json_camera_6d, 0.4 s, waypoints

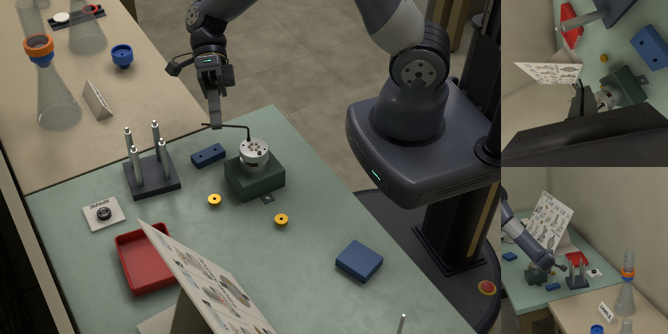R -68 -88 1300, 11 96 -27, 8 26 96, 3. Base. Camera 1009, -2 -70 -72
{"arm": {"position": [-0.068, -0.088, 1.300], "rotation": [-0.991, 0.122, 0.046, 0.077, 0.263, 0.962], "gripper": 0.003}, "base": [0.000, 0.000, 0.000]}

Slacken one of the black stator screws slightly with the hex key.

{"arm": {"position": [-0.068, -0.074, 1.288], "rotation": [-0.943, 0.299, -0.144, -0.062, 0.268, 0.961], "gripper": 0.000}, "base": [0.000, 0.000, 0.000]}
